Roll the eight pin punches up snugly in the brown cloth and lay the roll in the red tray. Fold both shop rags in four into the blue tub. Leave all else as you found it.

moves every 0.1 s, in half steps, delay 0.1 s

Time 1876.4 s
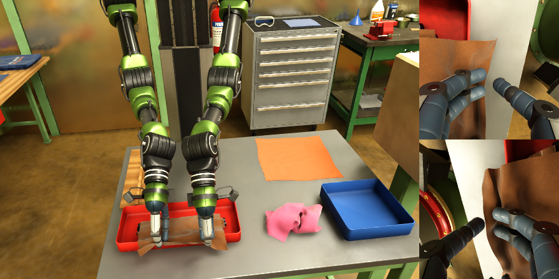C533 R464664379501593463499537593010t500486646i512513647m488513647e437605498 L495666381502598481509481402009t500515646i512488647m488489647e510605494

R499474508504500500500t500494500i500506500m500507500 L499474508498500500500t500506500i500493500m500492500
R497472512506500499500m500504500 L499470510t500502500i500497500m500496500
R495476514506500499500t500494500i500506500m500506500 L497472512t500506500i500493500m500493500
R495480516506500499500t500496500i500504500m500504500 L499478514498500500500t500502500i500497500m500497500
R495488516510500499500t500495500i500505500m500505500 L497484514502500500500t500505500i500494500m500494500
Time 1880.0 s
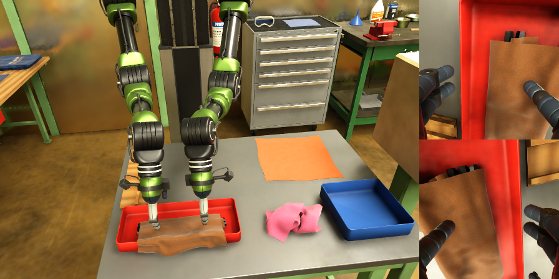C533 R460665405500598520499480598084t500449646i512550647m488550647e435602495 L492665409499598520507520402084t500551645i512450647m488450647e510612500

R498500524t500497500i500503500m500503500 L498500524t500503500i500497500m500497500
R497500530 L497500530
R495500535t500497500i500503500m500503500 L495500535498500500500t500503500i500498500m500497500
R495500539 L495500539t500502500i500498500m500498500
R496502541498500500500t500497500i500503500m500503500 L496502541t500502500i500497500m500497500
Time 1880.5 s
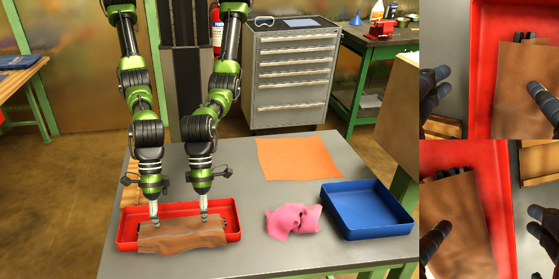C533 R459665409500598519499481598092t500445646i512554647m488554647e434607499 L491665413499598519507519402092t500555645i512446646m488446647e510615504

R496502543m500502500 L496502541
R496502541t500497500i500503500m500502500 L496502541t500503500i500497500m500497500
R495502539 L495502539
R495502535 L495502535
R495502533 L497502532
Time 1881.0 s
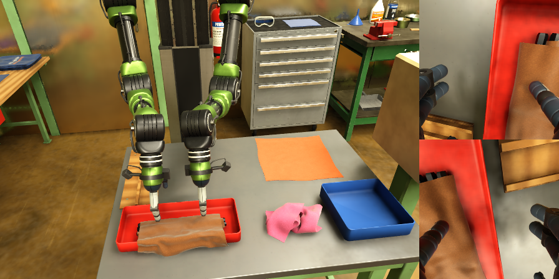C533 R459666417500598518499482598099t500441646i512558647m488557647e433615506 L490665420499598519507519402099t500559645i512443647m488443647e511621511

R495502531 L496502528
R496502528 L496504528500500500500
R496504528 L496504526
R496504526 L496504526
R496506526 L496504526
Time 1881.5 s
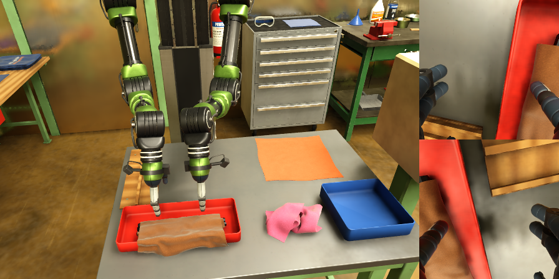C533 R458666422500598518499482598100t500441646i512558647m488557647e432619511 L489666426499598519507519402100t500559645i512442647m488442647e511624515

R498504524 L496504524
R498506522 L498506522
R497506516 L499506516
R499506512 L499506512
R499508508 L499510508
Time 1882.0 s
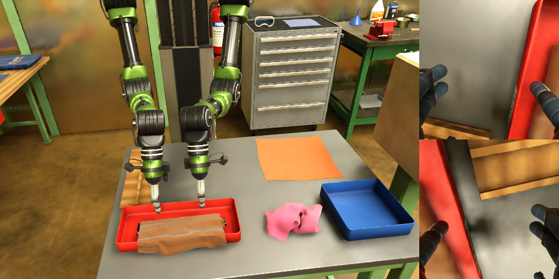C533 R457668426500598518499482598100t500441646i512558647m488557647e431622515 L489668430499598519507519402100t500559645i512442647m488442647e512626519

R499512506 L500512504
R498514504 L500516502
R500518502 L500516502
R500518502 L500518502
R500518502 L500518502
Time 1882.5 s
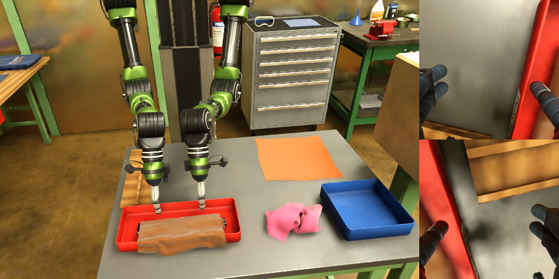C533 R457670427500598519499481598100t500441646i512558647m488557647e430622516 L489670431499598519507519402100t500559645i512442647m488442647e512627520

R500514502 L500514502
R500510502 L500510502
R500504500
R500502500 L500502500
R500500498 L500500496
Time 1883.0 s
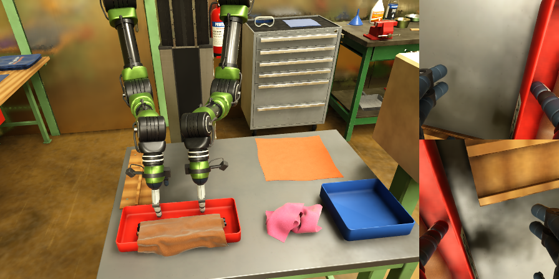C533 R457673427500598519499481598100t500441646i512558647m488557647e430623516 L489673431499598519507519402100t500559645i512442647m488442647e512627520

R500498496 L501498494
R501498492 L501498492
R501498490 L501498490
R501498488 L501500488
R501498488 L503498488
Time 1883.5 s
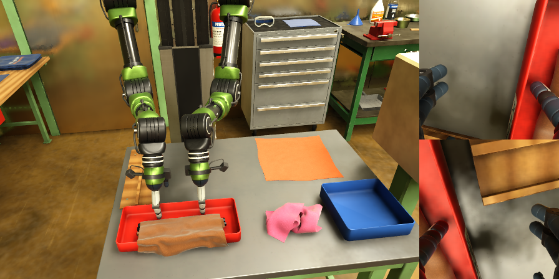C533 R457673426500598519499481598100t500441646i512558647m488557647e431622515 L489673429499598519507519402100t500559645i512442647m488442647e512626519

R501498488 L503498486
R501498488 L503498486
R501498488 L501498486
R501498490 L501498488
R501498490 L501498490
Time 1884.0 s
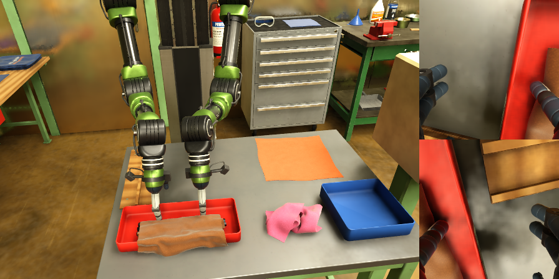C533 R458673423500598519499481598100t500441646i512558647m488557647e431620513 L490673426499598519507519402099t500559646i512442647m488442647e511625516

R501498492 L501498490
R501500494
L500498496
R500498500 L500498500
R500494504 L500494504
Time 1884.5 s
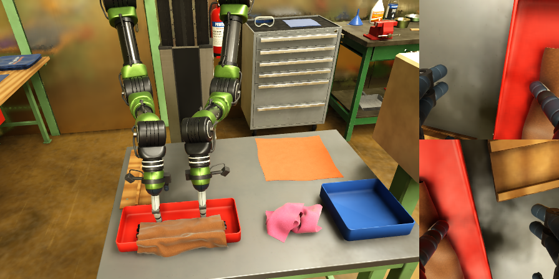C533 R458673421500598519499481598099t500441646i512558647m488557647e432618511 L490673424498598519507519402099t500559646i512442647m488442647e511623515

R499490506t500500499 L501492506
R499488508 L499488508t500501500
R499484506 L499484506
R500480504 L498478504
R500474500 L500474500
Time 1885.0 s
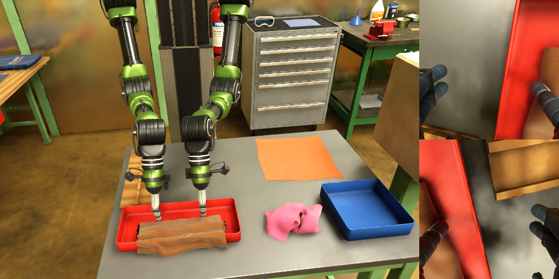C533 R458672422500598518499482598099t500441645i512558647m488557647e431619511 L490672425498598519507519402100t500559645i512442647m488442647e511624515

R502470496t500500501 L500472498
R500472496 L500474498
R500478498 L500478500
hold
L500492502
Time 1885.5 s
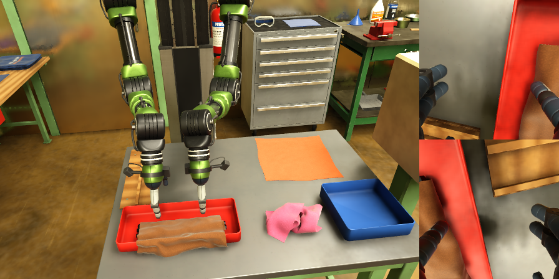C533 R458667421500598519499481598099t500441646i512558647m488557647e432618510 L490667424498598519507519402100t500560645i512442647m488442647e511623514

hold
hold
hold
R500498498 L500498498
R502496496 L501498494
R501496488502500500500 L503496488
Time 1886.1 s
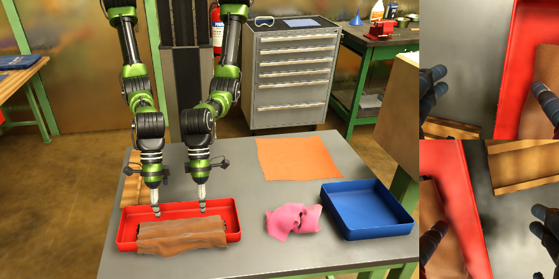C533 R458666421500598519499481598099t500441646i512558647m488557647e432618510 L490666424499598519507519402100t500560645i512442647m488442647e511623514

R502496482 L502496482502500500500
R502496476 L504496476
R504496472 L504496472
R503496468 L505496467
R505496467502500500500 L505494465500500500500
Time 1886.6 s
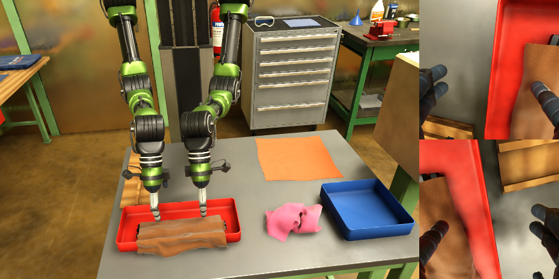C533 R459666416500598520499480598099t500441646i512558647m488557647e433614506 L490666419499598520507520402100t500560645i512442647m488442647e511620510

R505496465 L505496465
R505496467 L505496467502500500500
R504496472 L503496470
R502496476500500500500 L502498474
R502498480 L502500478
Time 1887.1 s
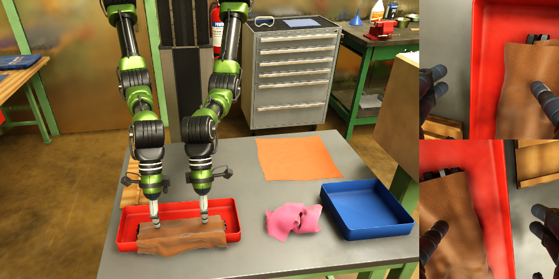C533 R460666409500598521499479598099t500441646i512558647m488557647e434607499 L491666412499598521507521403100t500560645i512442647m488442647e510615503

R503502484 L502504482
R503508488 L503506486
R501510490 L501510490
R499512494 L501512494
R500510498 L500510498
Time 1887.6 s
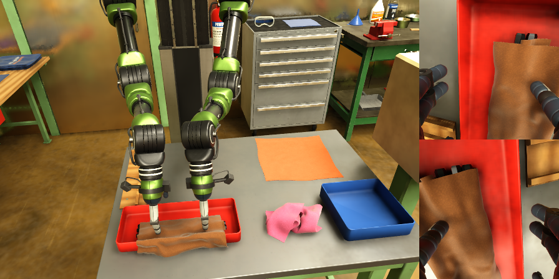C533 R460667406500598521499479598099t500441646i512558647m488557647e435601495 L492667409499598521507521403100t500560645i512442647m488442647e510611499

R500510502 L500510502
R500508502 L500508504
R498508504 L500510504
R498508504 L500508502
R498506504 L500506502
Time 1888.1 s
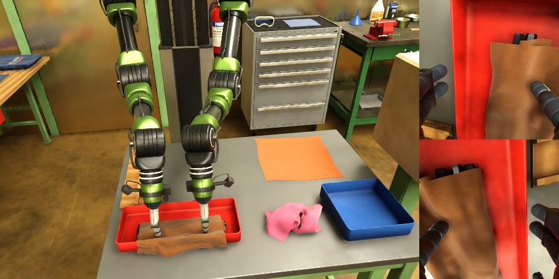C533 R460669405500598521499479598099t500441646i512558647m488557647e436600494 L492670408499598521507521403100t500560645i512442647m488442647e510611499

L500504502
hold
L498500504
R499500506 L499500506t500499500
R499500508 L499500508
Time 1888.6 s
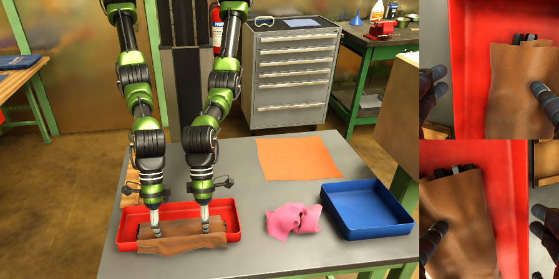C533 R460670405500598521499479598099t500441646i512558647m488557647e436600494 L492670408499598521507521402100t500560645i512442647m488442647e510611499

R499500510t500500499 L499500510
R499500512 L499500510
R497500514 L499500512
R497500516 L497500514
R497500516 L497500516
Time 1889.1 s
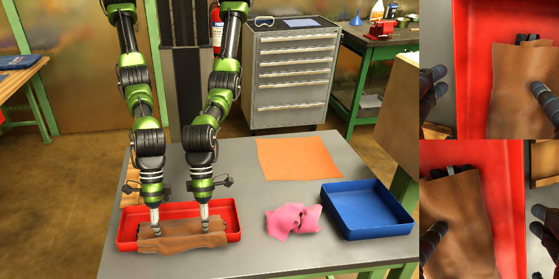C533 R460670407500598521499479598100t500441645i512558647m488557647e435602495 L492670410499598520507521402100t500559645i512442647m488442647e510612500

R497500516 L497500516
R497500516t500500501 L497500516
R497500516 L497502516
R497500516 L497502516
R497500516 L498502518
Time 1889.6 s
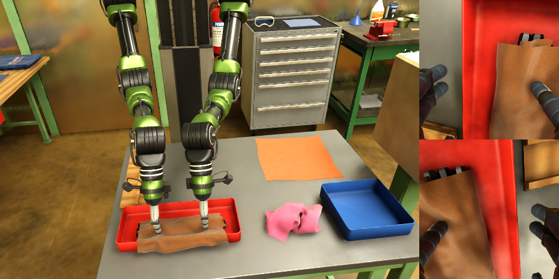C533 R460670409500598521499480598100t500440645i512558647m488557647e435606498 L491670412499598520507520402100t500560645i512442647m488442647e510614503

R497500516 L498502518
R497500516 L497502516
R497500514t500501500 L497502516
R497500514 L497502514t500499501
R497500514 L497500514
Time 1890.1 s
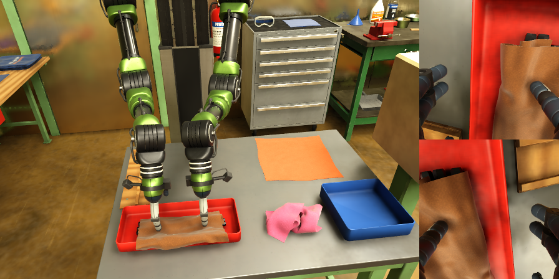C533 R459670412500598520499480598100t500440646i512558647m488557647e434609501 L491670415499598520507520402100t500559645i512442647m488442647e510617505

R499500514 L497500512
R499500512 L499502512
R499500510 L499502510t500499500
hold
R499500506 L499502506
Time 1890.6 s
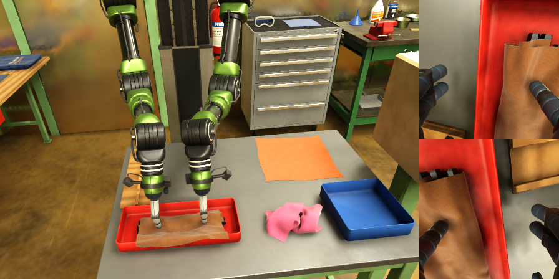C533 R459670414500598520499480598100t500441645i512558647m488557647e433611503 L491670417499598520507520402099t500559646i512442647m488442647e510618507

hold
hold
hold
hold
hold
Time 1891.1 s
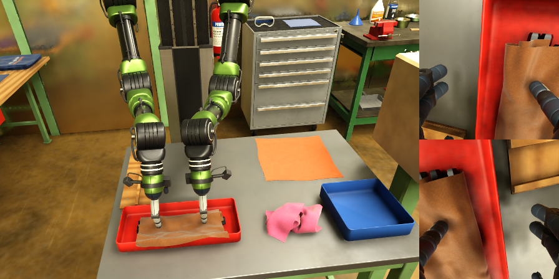C533 R459670414500598520499480598100t500441645i512558647m488557647e433611503 L491670417499598520507520402099t500558646i512442647m488442647e510618507

Lt500501500
hold
hold
L500502504t500500499
R498500504t500501501 L501502506
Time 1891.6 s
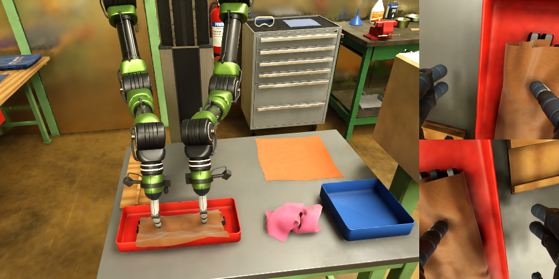C533 R459670414500598520499480598100t500441645i512558647m488557647e433611503 L491670417499598520507520402100t500559646i512442647m488442647e510618507

R499500506 L499500508
R499500508 L499500508
R499502510t500501500 L499500510t500500501
R497502512 L499500510
R497502514 L499500512
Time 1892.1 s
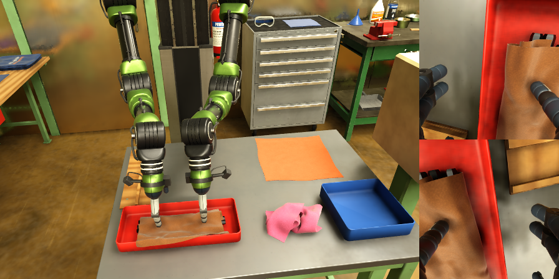C533 R459670415500598520499480598099t500441646i512558647m488557647e433612504 L491670418499598520507520402100t500560645i512442647m488442647e511619508

R497502514 L497502514
R497502516 L497502516
R497500516 L497502516
R497500516t500500499 L498502518t500499500
R497500516 L498502518
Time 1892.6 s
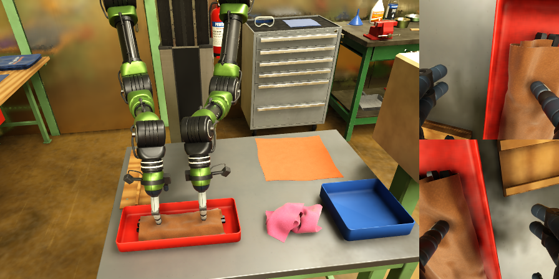C533 R459670418500598520499480598099t500442646i512558647m488557647e433614506 L490670421499598520507520402100t500560645i512442647m488442647e511620510

R497500516t500499500 L498502518t500499500
R497500516t500499500 L499502516
R497500516 L499500516
R497500516 L499500516
R497500516 L497500516t500499501
